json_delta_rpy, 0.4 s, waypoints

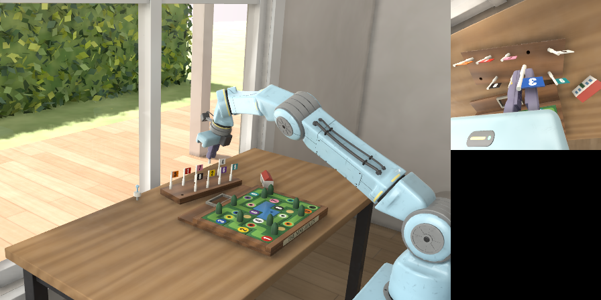R 790 -159 891, 32 -3 -95, -10 -99 0, 6. Base. Camera -131 1047 1407, 56 -77 -31, -80 -60 5

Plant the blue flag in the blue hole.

{"arm": {"position": {"x": -128.6, "y": 88.6, "z": 7.4}, "rotation": {"roll": -2.0, "pitch": 0.6, "yaw": 5.6}, "grip": 0.06}, "base": {"forward": -0.1, "left": -0.1, "turn_left": 0.0}}
